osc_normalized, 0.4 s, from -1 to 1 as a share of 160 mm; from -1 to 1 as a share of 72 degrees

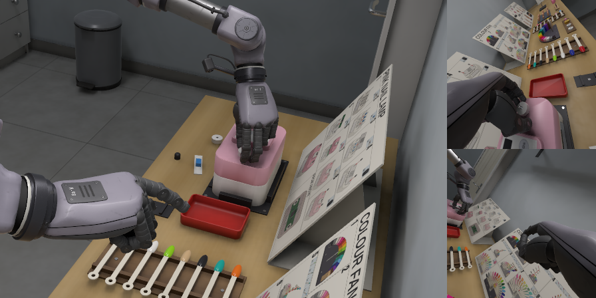R 329 -200 292, 35 33 -88, 64 60 48, 0, tips 32 78 95, 26 110 122, 5 41 64, -11 37 59, -27 36 54. L 328 324 115, 0 2 -100, -53 85 1, 34, tips 15 -22 124, 23 -71 125, 5 -72 125, -11 -40 66, -27 -38 59. Base. Camera 537 -690 759, -20 82 -53, 95 30 10

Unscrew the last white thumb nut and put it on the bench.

[0.000, 0.000, 0.000, 0.000, 0.000, 0.000, 1.00, 0.000, 0.000, 0.000, 0.000, 0.000, 0.000, 0.000, 0.000, 0.000, 0.000, 0.000, 0.000, 0.000, 0.000, 0.000, 0.001, 0.003, 0.000, -0.001, -0.001, -0.630, 0.28, 0.000, 0.000, 0.000, 0.000, 0.000, 0.000, 0.000, 0.000, 0.000, 0.000, 0.000, 0.000, 0.000, 0.000, 0.000, 0.000, 0.000, 0.000]
